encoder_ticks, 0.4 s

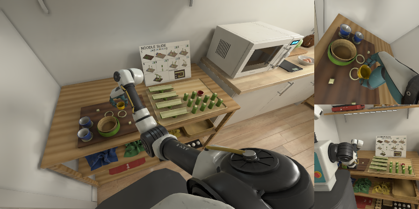R joints 42 -8 79 24 -96 -49, 592 -77 908, 0 0 -100, 50 86 0, 40, tips 15 17 124, 23 73 125, 6 71 126, -10 42 56, -22 41 51. Torso joints 352. Base. Head -29 47. Camera 79 -34 1451, 57 -33 -75, -48 -88 2
2527,1960,2944,2322,956,1496,40,15,17,124,23,73,125,6,71,126,-10,42,56,-22,41,51,352,0,0,2048,1723,2582

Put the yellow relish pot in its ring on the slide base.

2528,1960,2943,2322,957,1496,25,16,26,123,23,69,125,6,67,124,-11,42,56,-21,40,52,352,-1,8,2053,1723,2582
